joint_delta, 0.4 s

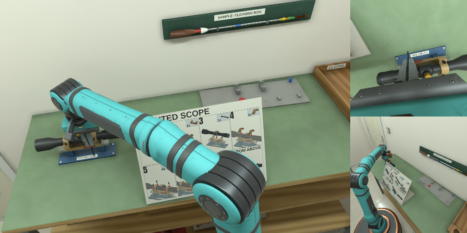R joints -43 7 90 0 82 43, 553 459 972, 0 0 -100, 0 100 0, 3. Base. Camera -147 204 1757, 70 -6 -72, -15 -99 -7

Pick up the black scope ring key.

R500491446488537352501 B500500500
